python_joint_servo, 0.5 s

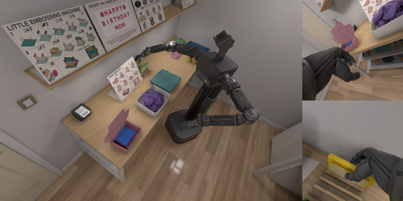R joints 59 71 -80 49 84 -28 48, 533 -669 109, 29 20 -94, 55 -84 -1, 30, tips 13 18 105, 18 61 105, 3 61 105, -11 61 103, -24 63 92. L joints 72 83 -95 113 63 -21 19, 491 325 152, 19 -8 -98, -89 41 -21, 30, tips 12 -18 104, 18 -61 105, 3 -61 105, -11 -61 102, -23 -63 92. Torso joints 816. Base. Camera 1074 692 1169, -34 -54 -77, -91 40 12
right.servo_j([1.024, 1.244, -1.397, 0.863, 1.473, -0.491, 0.840])
right.gripper.move(0.030)
right.move_thumb(0.013, 0.018, 0.105)
right.move_index(0.018, 0.061, 0.105)
right.move_middle(0.003, 0.061, 0.105)
right.move_ring(-0.011, 0.061, 0.103)
right.move_little(-0.024, 0.063, 0.092)
left.servo_j([1.250, 1.454, -1.663, 1.975, 1.094, -0.370, 0.335])
left.gripper.move(0.030)
left.move_thumb(0.012, -0.018, 0.104)
left.move_index(0.018, -0.061, 0.105)
left.move_middle(0.003, -0.061, 0.105)
left.move_ring(-0.011, -0.061, 0.102)
left.move_little(-0.023, -0.063, 0.092)
torso.move(0.816)
base.move(0.000, 0.000, 0.000)

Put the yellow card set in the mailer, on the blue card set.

right.servo_j([1.017, 1.238, -1.398, 0.855, 1.471, -0.482, 0.843])
right.gripper.move(0.020)
right.move_thumb(0.013, 0.023, 0.105)
right.move_index(0.018, 0.057, 0.105)
right.move_middle(0.003, 0.056, 0.105)
right.move_ring(-0.011, 0.054, 0.103)
right.move_little(-0.024, 0.058, 0.092)
left.gripper.move(0.031)
left.move_middle(0.003, -0.060, 0.106)
